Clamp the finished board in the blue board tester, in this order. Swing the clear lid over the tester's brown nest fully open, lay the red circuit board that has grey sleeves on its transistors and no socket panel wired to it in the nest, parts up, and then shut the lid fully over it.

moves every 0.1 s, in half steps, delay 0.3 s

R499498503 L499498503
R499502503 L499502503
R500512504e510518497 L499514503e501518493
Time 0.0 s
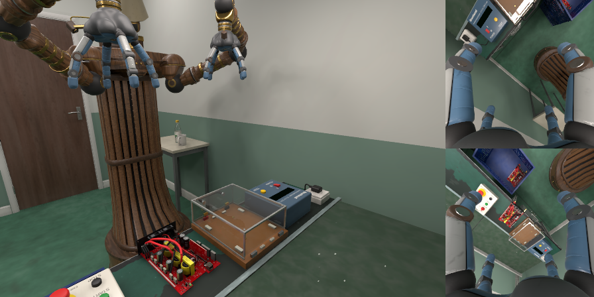C515 R430495416500600500575500567195t500390679i609500679m500609679r391500679e334447452 L507487514500600500426500433196t500610679i610500679m500390679r390500679e527448611

R499526503e511532499 L499528503e499534494
R499540503e511546499 L499540503e499544494
R499548503e509552495 L499548503e502550495
R499546503e507550496 L499546503e502548495
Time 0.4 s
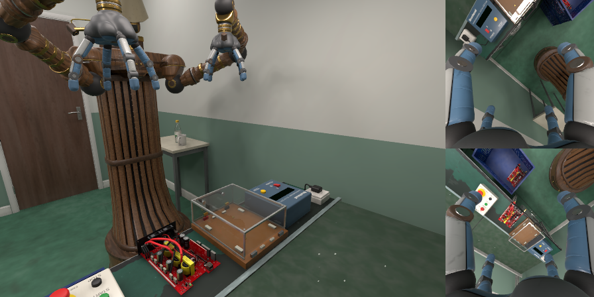C515 R430499416500600500575500567195t500390679i609500679m500609679r391500679e334450451 L507490514500600500426500433196t500610679i610500679m500390679r390500679e527452611

R499542503e508548498 L499544503e502546495
R497540504e510546497 L498540505e502546495
R497534504e511542499 L498534505e499542494
R499536503e511544499 L499536503e499544494
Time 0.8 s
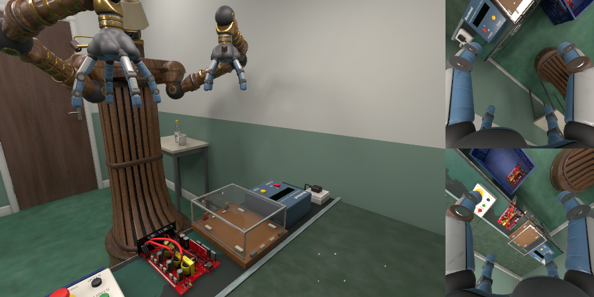C515 R430508416500600500575500567195t500390679i609500679m500609679r391500679e333458451 L507500514500600500426500433196t500610679i610500679m500390679r390500679e527459612

R499540503e510546497 L499540503e501546493
R499538503e510544497 L499538503e501542493
R499534503e511542499 L499536503e499540494
R500536504e511544499 L499538503e499544494
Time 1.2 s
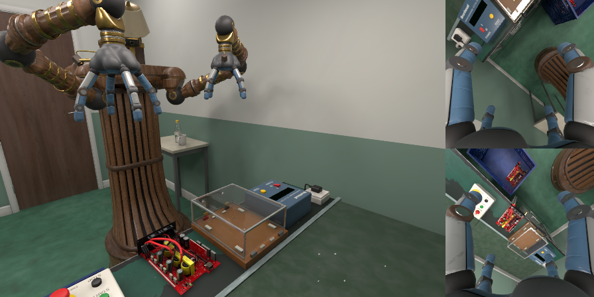C515 R430517416500600500575500567195t500390679i609500679m500609679r391500679e333467451 L507509514500600500426500433196t500610679i610500679m500390679r390500679e527468612

R500532504e512542501 L499532503e498542492
R499520503e512532501 L499520503e498532492
hold
hold
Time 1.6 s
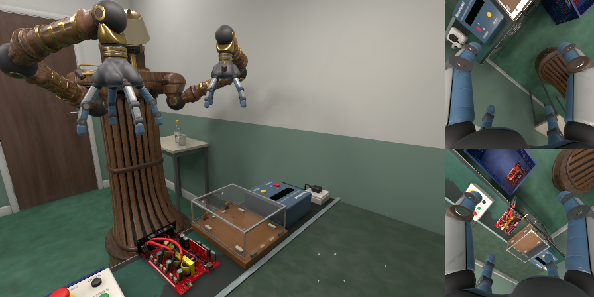C515 R430526417500600500575500567195t500390679i609500679m500609679r391500679e333476451 L507518514500600500426500433196t500610679i610500679m500390679r390500679e527477612

hold
hold
hold
L494514489496494500500t500497500i496500500m500504500r504500500
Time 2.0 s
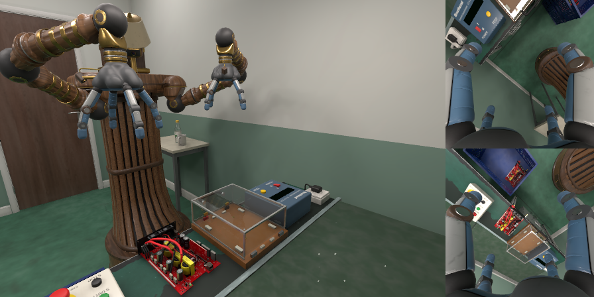C515 R430528416500600500575500567195t500390679i609500679m500609679r391500679e334479451 L507519514500600500426500433196t500610679i610500679m500390679r390500679e527480611

L487530475489486501500t500491500i491500500m500509500r509500500
L480544461484478504500t500488500i488500500m500512500r512500500
L477554451481474503500t500490500i489500500m500511500r511500500
L474560446479472504500t500492500i489500500m500511500r511500500
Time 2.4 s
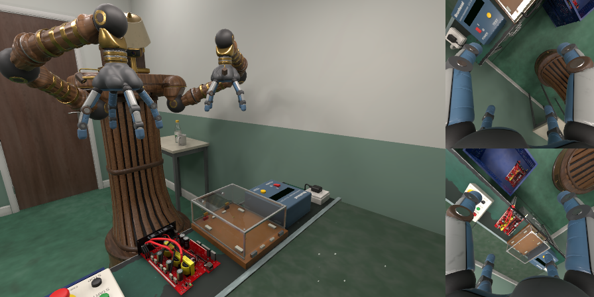C515 R430528416500600500575500567195t500390679i609500679m500609679r391500679e334479451 L506521512500600498428498431196t500608679i607500679m500393679r393500679e527481611

L473562444478470505500t500495500i489500500m500511500r511500500
L473564444477470503500t500495500i489500500m500511500r511500500
L472564442477470503500t500494500i489500500m500511500r511500500
L472564442475472504500t500493500i489500500m500511500r511500500
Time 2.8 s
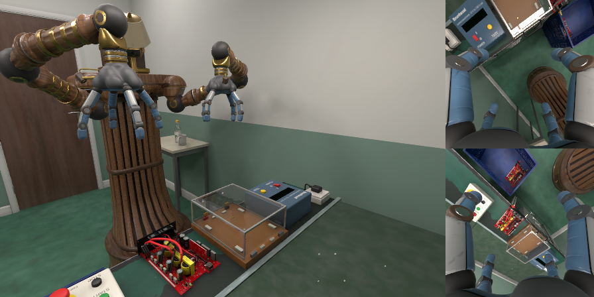C515 R430528416500600500575500567195t500390679i609500679m500609679r391500679e334479451 L500535498499598483446485417165t500594679i591500679m500409679r409500679e529489608

L471566445474472502500t500492500i488500500m500512500r512500500
L471574448472474499500t500491500i488500500m500512500r512500500
L470580450471476497500t500491500i488500500m500512500r512500500e505554479
L471586457469478493500t500491500i488500500m500512500r512500500e504560478
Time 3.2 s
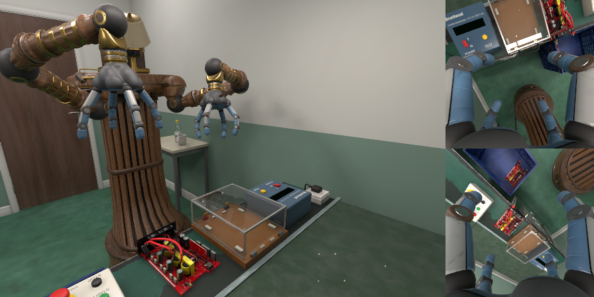C515 R430528416500600500575500567195t500390679i609500679m500609679r391500679e334479451 L495548486502595468464471411147t500587679i580500679m500420679r421500679e530495605

L470592464467482488500t500491500i488500500m500512500r512500500e505564479
L470594473467488484500t500491500i488500500m500512500r512500500
L472594481467492481500t500489500i488500500m500512500r512500500
L476592488469496480500t500488500i488500500m500512500r512500500
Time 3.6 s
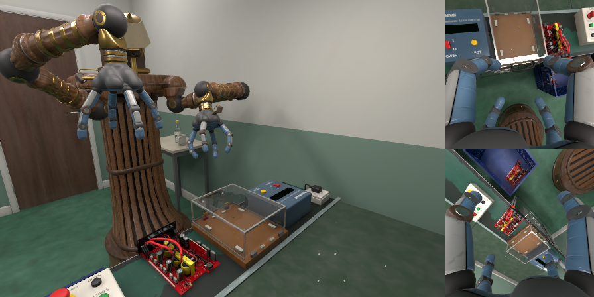C515 R430528416500600500575500567195t500390679i609500679m500609679r391500679e334479451 L489569473515584448479451415119t500574679i564500679m500436679r436500679e531508600

L477586494471500479500t500488500i489500500m500511500r511500500
L480570497476500481500t500488500i494500500m500506500r506500500
L486550498483500484500t500487500i496500500m500504500r504500500
L492526502491500491500t500499499i498500499m500502499r502500499
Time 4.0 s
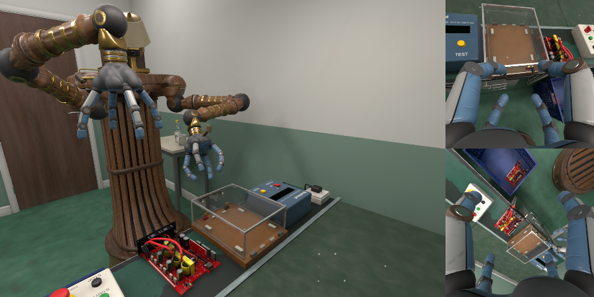C515 R430528416500600500575500567195t500390679i609500679m500609679r391500679e334479451 L485586469527570434475439425094t500562679i551500679m500449679r449500679e531520596

Lt500492498i486500496m500514496r514500496
Lt500497500i499500500m500501500r501500500
Li502500501m500498501r498500501
Li504500501m500496501r496500501
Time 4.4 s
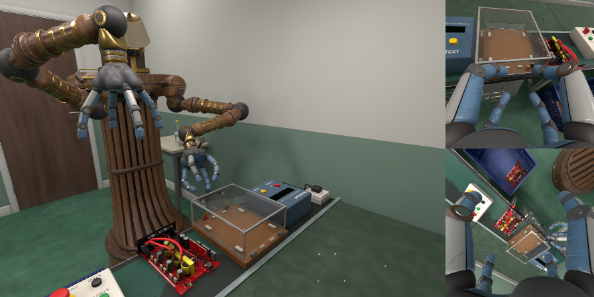C515 R430528416500600500575500567195t500390679i609500679m500609679r391500679e334479451 L482595468533560427469434432078t500552679i546500679m500454679r454500679e529534593

Lt500498500i503500501m500497501r497500501
L502498504
hold
L500496504i501500500m500499500r499500500
hold
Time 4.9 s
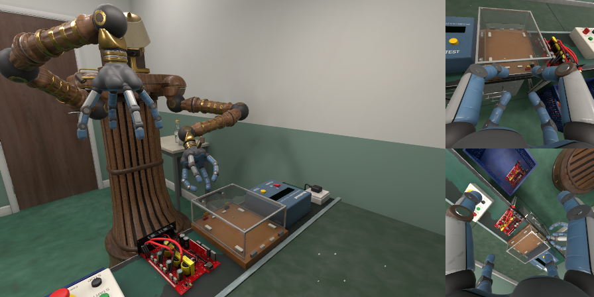C515 R430528416500600500575500567195t500390679i609500679m500609679r391500679e334479451 L482595468533560427469434432072t500547679i544500678m500456678r456500678e529534593

hold
hold
Rt500492496i496500500m500513493r507500501
Rm500513494r514500504
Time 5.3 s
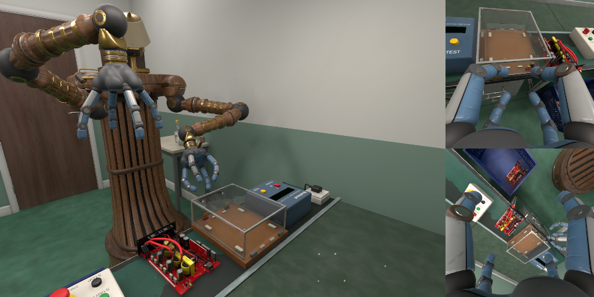C515 R430528416500600500575500567195t500390679i609500679m500609679r391500679e334479451 L482595468533560427469434432072t500546679i545500679m500455679r455500679e529534594

Ri495500501r514500504
Ri494500501m500504498r513500503
Ri494500501r509500501
Ri495500500r506500500
Ri495500500r506500500
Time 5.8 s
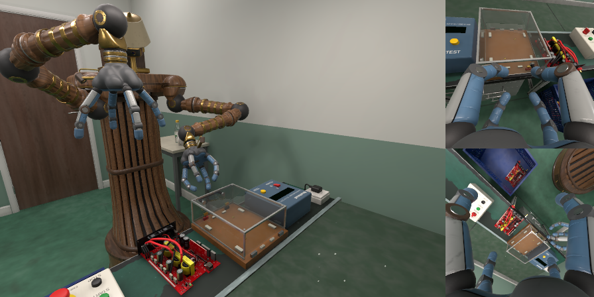C515 R430528416500600500575500567195t500383675i605500679m500621674r402500682e334479451 L482595468533560427469434432072t500546679i545500679m500455679r455500679e529534594

Ri495500500r506500500
Ri494500500r506500499
Ri494500500r505500499
Ri494500500r505500499
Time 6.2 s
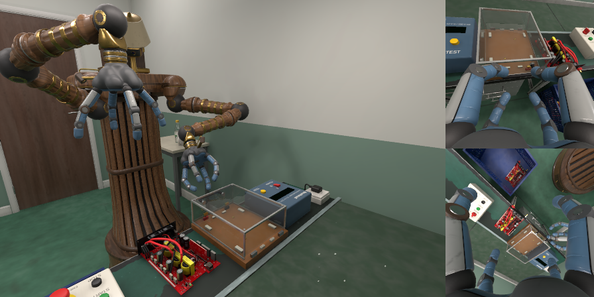C515 R430528416500600500575500567195t500383675i598500680m500622673r411500683e334479451 L482595468533560427469434432072t500546679i545500679m500455679r455500679e529534594

Ri494500499r506500499
Ri495500499r506500499
Ri495500499r506500499
R500498504r506500498
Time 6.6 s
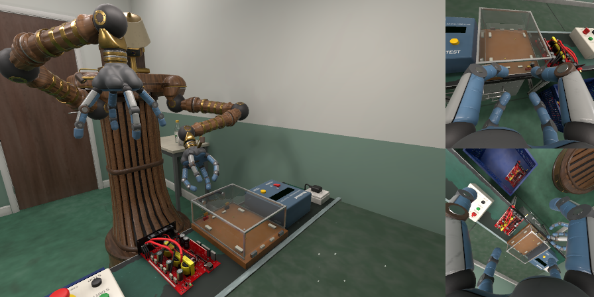C515 R430528416500600500575500567195t500383675i591500680m500622673r419500682e334479451 L482595468533560427469434432072t500546679i545500679m500455679r455500679e529534594

R499496507r505500498
Rr504500498
R500496504r502500499
hold
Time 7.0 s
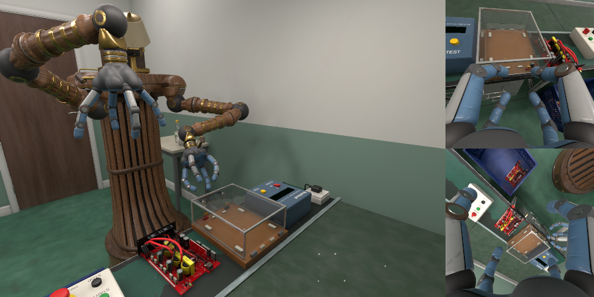C515 R430528416500600500575500567195t500383675i585500679m500622673r426500681e334479451 L482595468533560427469434432072t500546679i545500679m500455679r455500679e529534594

hold
L504506495t500495500i495500500m500505500r505500500
L509514486t500490500i489500500m500511500r511500500e494508489
L512520480t500488500i488500500m500512500r512500500e494510488
L513522477t500495500i495500500m500505500r505500500e494512489
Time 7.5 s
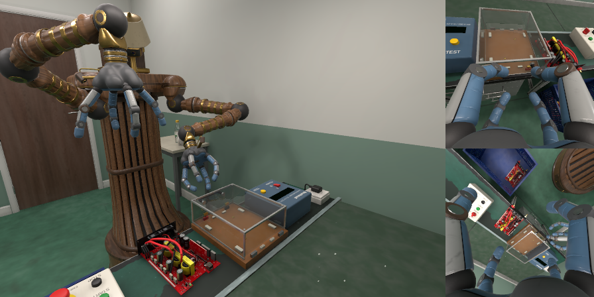C515 R430528417500600500575500567195t500383675i585500679m500622673r430500679e333479451 L482595468533560427469434432072t500546679i545500679m500455679r455500679e529534594

L511522478t500492497i487500495m500513495r513500495e494512489
L509520482t500498500i497500500m500503500r503500500
L507514487t500495498i492500497m500508497r508500497
L506512490t500486493i480500490m500520490r520500490
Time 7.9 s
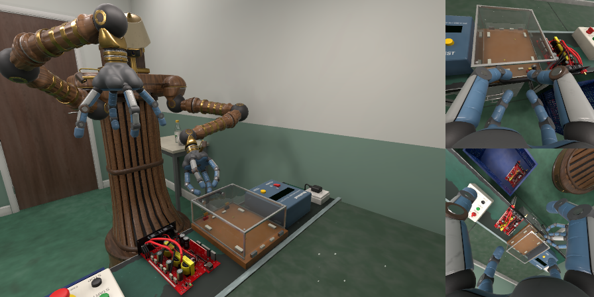C515 R430528417500600500575500567195t500383675i585500679m500622673r430500679e334479452 L485600463533560427469434432051t500535679i535500679m500465679r465500679e528536591

Lt500499501i501500501m500499501r499500501
L500500500t500496498i493500497m500507497r507500497
Lt500491496i486500492m500513493r513500493
Lt500504503i507500504m500492504r492500504
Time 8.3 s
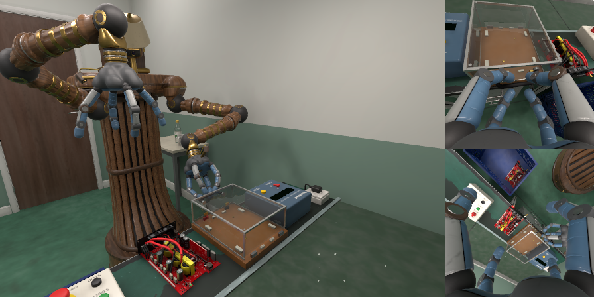C515 R430528417500600500575500567195t500383675i585500679m500622673r430500679e334479452 L487604459533560427469434432024t500524674i520500673m500480673r480500673e527538590

Rt500500501 L501498502t500507505i512499506m500490506r490500506
L502500499t500504506m500485508r486500508
Rt500499500 Lt500492502m500494503r494500503
Rt500497499 L502500499i501500501m500499501r499500501
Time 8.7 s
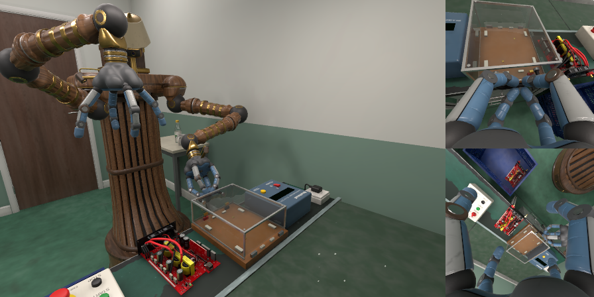C515 R430528417500600500575500567195t500383675i585500679m500622673r430500679e334479452 L487604459533560427469434432016t500520673i517502672m500485671r485500671e527538590

L503502496t500498498i492500498m500507498r507500498
L504502495t500496496i484500495m500515495r515500495
L504502495t500492493i479500491m500520491r520500491
L504502495
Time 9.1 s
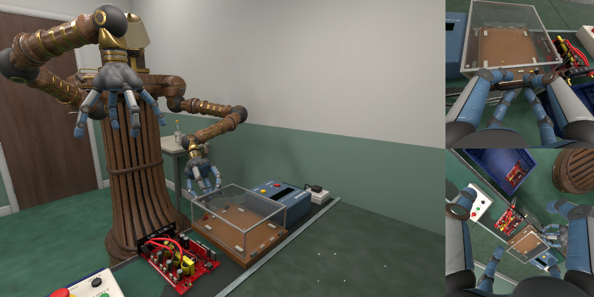C515 R430528417500600500575500567195t500381675i585500679m500622673r430500679e334479452 L487604459533560427469434432031t500521680i531500679m500471679r471500679e527538589

L504500495t500495498i494500497m500507497r508501496
L504486498t500498500i501499501m501501500r503503499
L504468498
L508446494497500499500i501499501m501501500r503504499e504466498
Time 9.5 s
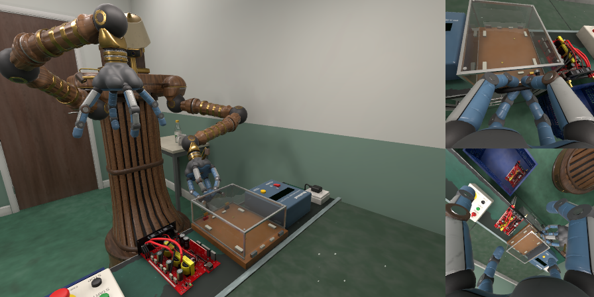C515 R430528417500600500575500567195t500379675i585500679m500622673r430500679e334479452 L488605457533560427469434432012t500517675i514500673m499485674r484498674e527539589

L514430488496500497500t500498499i498500499m501502499r504504498
L519416481496500497500t500497498i496501498m501504498r506504497
R501500502500502500500 L525408474496500497500t500496497i494500497m501505497r508504496
R508512498500510500500e512508498 L531408468496500497500i495500497e497442490
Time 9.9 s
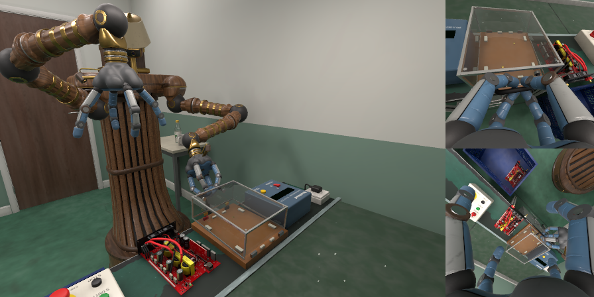C515 R430527417500600500575500567195t500379675i585500679m500622673r430500679e334479452 L489597455533559426468433433010t500516676i515499674m499486674r485499675e527532588

R517528493500522500500 L535410464496500497500t500495497i495500497m501505498r508503496
R525544487500536500500 L538412460496500497500t500495498
R533556481498544501500 L542418455496500497500r507503497
R536562479498548501500e545528490 L547422451495500496500i495500498e486462482
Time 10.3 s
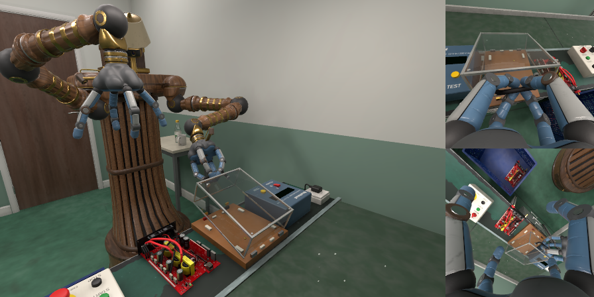C515 R431529416500600500577500564195t500379675i585500679m500622673r430500679e334480451 L495580449535557425467433434008t500515675i512500673m500488673r486499674e527523588

R537562481499550498500e544528493 L549426447494500497500t500495498m500506497r507504497e486466478
R535562482499550498500e543536491 L553434445494500497500r507504496
R535564480501550497500e545540490 L555438442495500496500i495501498m499506497
R536562479500550496500e547538491 L558444438495500496500t500495498r508503496
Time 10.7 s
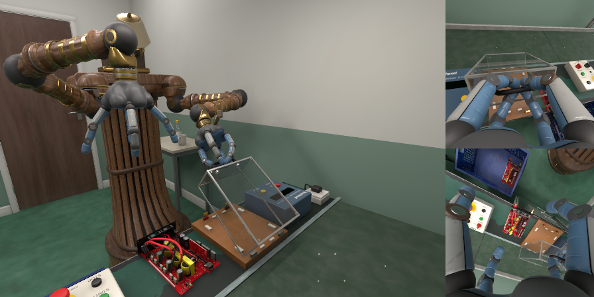C515 R439543411500600501595500532195t500379675i585500679m500622673r430500679e343486449 L506561436536554424466432435005t500514675i511500672m501489673r487500674e525511584

R536562479502550495500e544542493 L562450436494500497500m499506497
R535562480503548494500e542546494 L562458434494500497500i495501497r509503496
R535562480503548494500e540548495 L564466433494500497500t500495497m500507496r510503495
R535562480503550492500e540546495 L565474430494500497500i494501497
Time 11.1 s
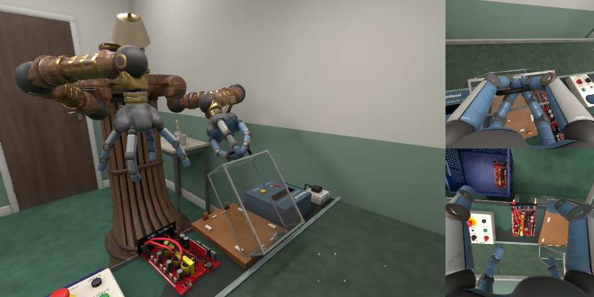C515 R446556406501600502600499498195t500379675i585500679m500622673r430500679e349491448 L517550424537552423464431437004t500513675i510500673m500490673r487500675e521507579

R533562481503548492500 L565480430495500496500
R529562483503542492500 L560488437495500496500t500494497
R527562486503536494500 L555494445494500497500
R520562490502528495500 L548498450494500497500
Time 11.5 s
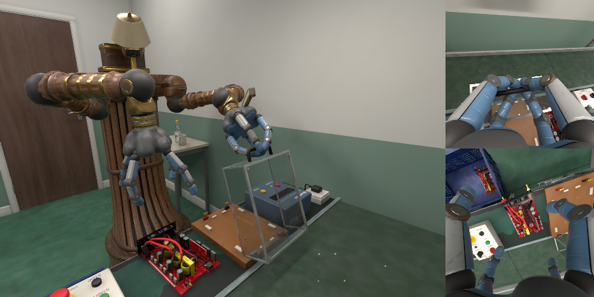C515 R455572400507600504589495455195t500379675i585500679m500622673r430500679e357502447 L534544405538548421463430439002t500512675i509499673m500490673r487500675e511508564

R513562495500518496500e522540500 L540500459m500508496r511504494
R508560498501512497500 L533500467496500497500
R503552501499508498500 L526498475496500497500
R499542503 L519500484496498497500i494502497
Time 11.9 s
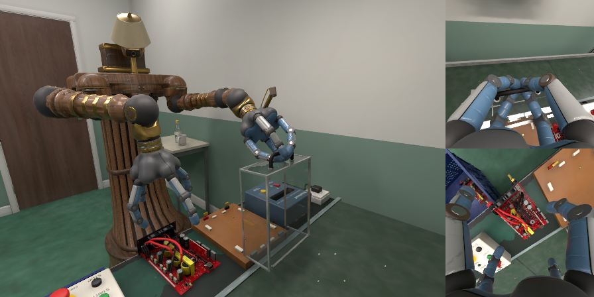C515 R460585397512599504576494435195t500379675i585500679m500622673r430500679e361510446 L545544393539546420461430440002t500511675i509499673m500490673r487500676e503512554

R499522503 L507500496m500510494r513506493
R500504504 L499498507t500495498m501510494r514502492
L500502509m500509495r513502493
Lt500496498i495501497m501508495
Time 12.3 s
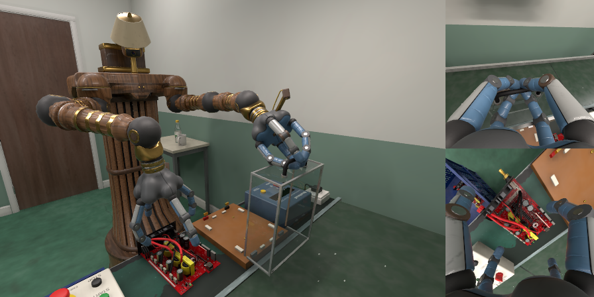C515 R462598396513599504571493430195t500379675i585500679m500622673r430500679e361516446 L551545386539546420461430440002t500511675i509498673m499489675r486498677e487516541

Lt500506503i508501505m501493503r497502502
L496502509t500506503i507501505m501492504r496503502
Lm501492505r496504503
R501506502t500503500 L498502513t500507501i508500502m500486503r491504501
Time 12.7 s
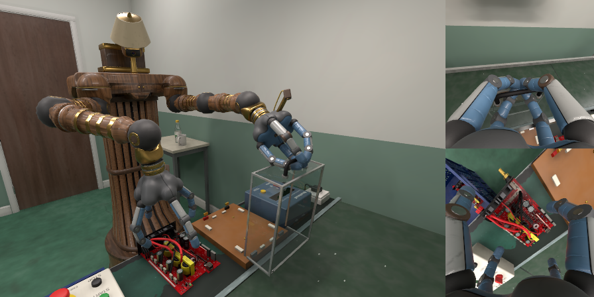C515 R462599396513599504572493431195t500379675i585500679m500622673r430500679e361517446 L552545385540545420460430440002t500511676i510499674m499489675r486498677e483517539

R500524500 L494500514t500512501i512500501m499480502r486503501
R498540501e515528503 L490500516t500513500i514500500m498477500r483503499
R499548503502500499500t500501500e518530504 L493504517t500509500m497477501r485502499
R501546502 L494504523m496480501r490502499
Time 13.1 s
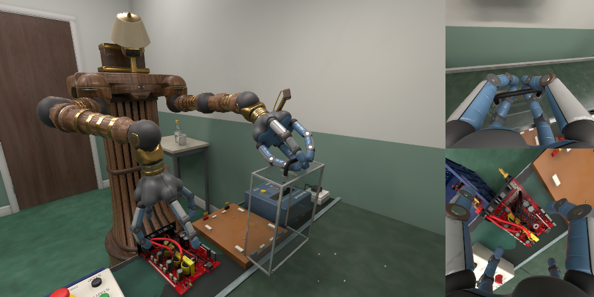C515 R462600396513599504572493431195t500381675i585500679m500622673r430500679e362519446 L552544385540545420460430441018t500519679i519500678m502482679r479500680e486517541

R501540502 L492500536
R502534504t500499500 L488494551m496482504r499500500
R500526504 L486484564r503500499
R500524504 L484478574m496488504r505499499
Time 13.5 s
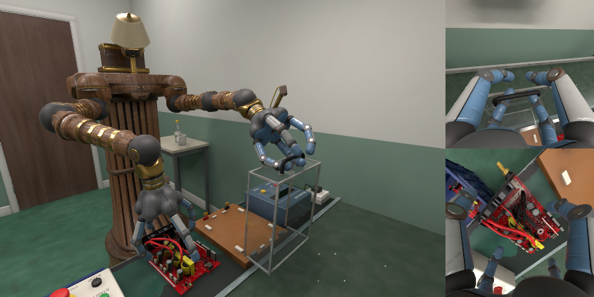C515 R461610395514599505572493430195t500383675i585500679m500622673r430500679e363523446 L549542387540545420460430441039t500530679i530500678m502472676r463501679e491515544

R497514504 L503480580m497494503r506499500
L530484584m501509500r506499500
R499496503 L557492583m502513498e551494568
L573500579m502512498r503499500e543498561
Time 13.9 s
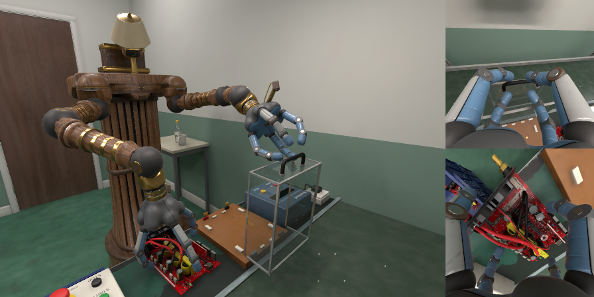C515 R462617395514599505572493431195t500382675i585500679m500622673r430500679e364527446 L547538399541544420460429441055t500531679i531500678m498456680r463502678e508509560

R501498502 L580504576e537502558
L580502576m501504499
L576500573m501502500
L570498570
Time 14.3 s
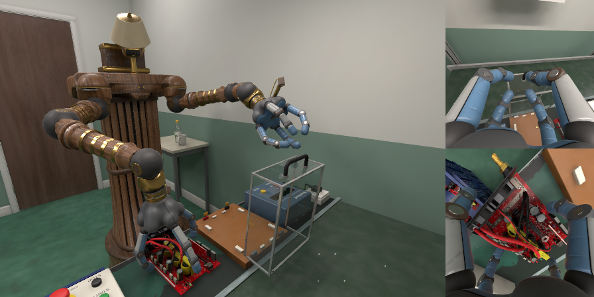C515 R462617396514599505572493430195t500382675i585500679m500622673r430500679e364528446 L557536416540544420460429442045t500531679i531500678m499466679r469501678e520505577

L556498556
L539500541
L520500521
hold
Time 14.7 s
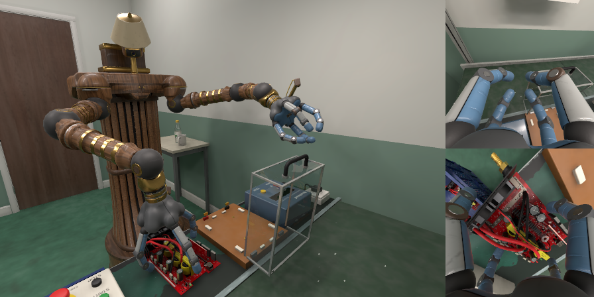C515 R462618395514599505572493431195t500382675i585500679m500622673r430500679e364528446 L574536431540544420460429442042t500530679i531500678m500469679r469500678e527505591

hold
hold
R497498504
hold
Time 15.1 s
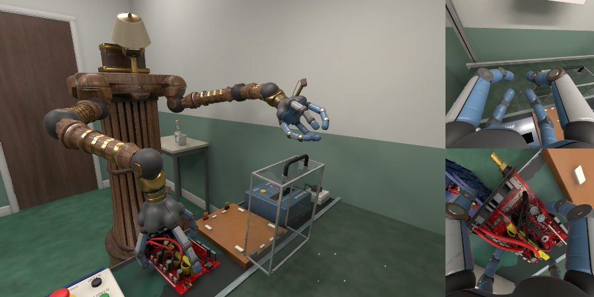C515 R462618395514599505572493431195t500382675i585500679m500622673r430500679e364528446 L580536436540544419460429442042t500530679i531500678m500469679r470500678e529506596

L496498505
hold
hold
L496500502
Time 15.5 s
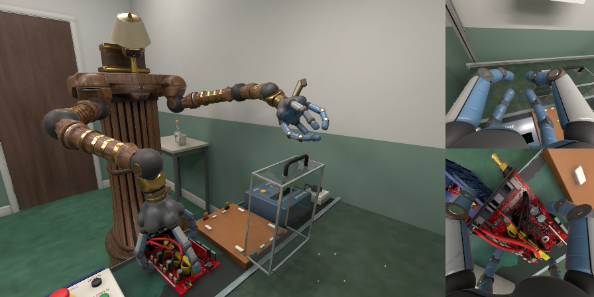C515 R462618396514599505572493431195t500382675i585500679m500622673r430500679e364528446 L580536436540544420461429441042t500530679i531500678m500469679r470500678e529506596

hold
Rt500518504i496500500m500483506r504500500
Rt500523504i490500500m500478506r510500500
Rt500523503i488500500m500478505r505500500
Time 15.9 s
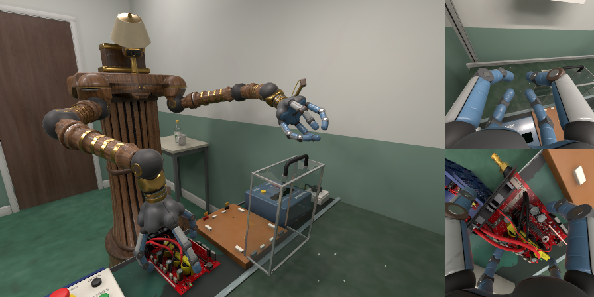C515 R462618396514599505572493431195t500382675i585500679m500622673r430500679e364528446 L580537436540544420461429441042t500530679i531500678m500469679r470500678e529506596

Rt500515501i488500500m500496502r505500500
Rt500500501i488500500r504500500
Rt500512502i486500499m500477505r515500497 L497496504
Rt500526503i468499495m501453506r532500491
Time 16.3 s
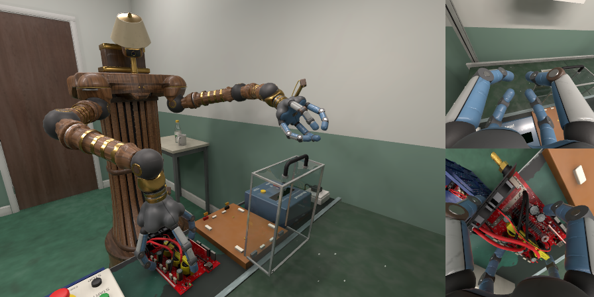C515 R462618396514599505572493431188t500401678i575500679m500609677r436500679e364528446 L580537436540544420461429441042t500530679i531500678m500469679r470500678e529506596

Rt500542501i452499488m501434502r545500483
Rt500542501i452499487m502436502r539497485
Rt500541501i452499487r534496488
Rm503437502
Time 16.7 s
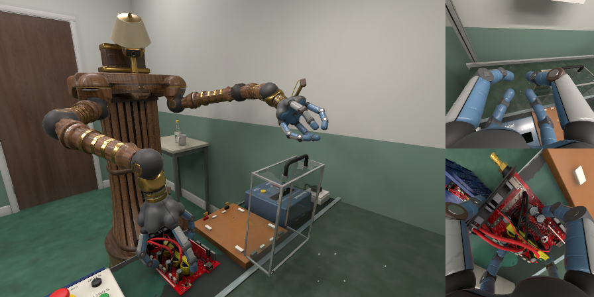C515 R462618396514599504572493431186t500401678i572501679m499607677r448502676e363528446 L580537436540544420461429441042t500530679i531500678m500469679r470500678e529506596

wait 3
R499484503m505437502r534494488
R499468503
R501442502e510476502
R505420504e513464504 Le496504488
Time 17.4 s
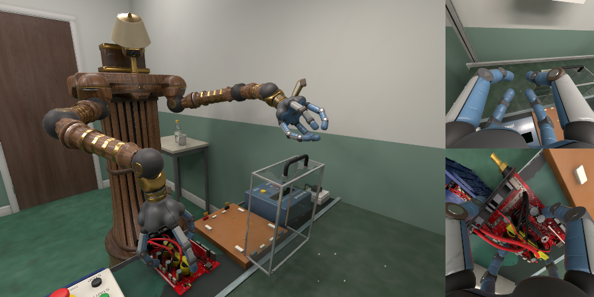C515 R462618396513599503572493431186t500402678i572501679m498607677r448503677e363527446 L580537436540544420461429441042t500530679i531500678m500469679r470500678e529506596

R526422520i453498487m507438502r534494487e531470508 Le496500488
R553442538500502500500e551478516
R577470552500504500500e573496523 Le496508488
R588486556500504500500e585504528
